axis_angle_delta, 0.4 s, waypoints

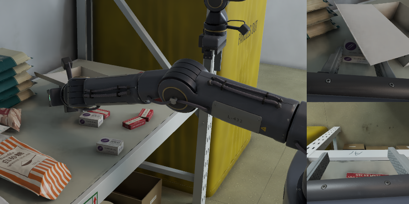R 477 -253 90, -2 0 -100, -8 100 0, 109. L 844 5 24, 69 -60 -41, -66 -75 0, 55. Camera 38 1147 584, 38 -84 -38, -91 -42 4

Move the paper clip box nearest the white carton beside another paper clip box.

right position: 0.2 3.9 -0.3; rotation: -0.07 0.20 0.98 26.3; gripper: 6.2
left position: -5.3 6.4 1.6; rotation: -0.01 0.02 -1.00 13.4; gripper: 5.2
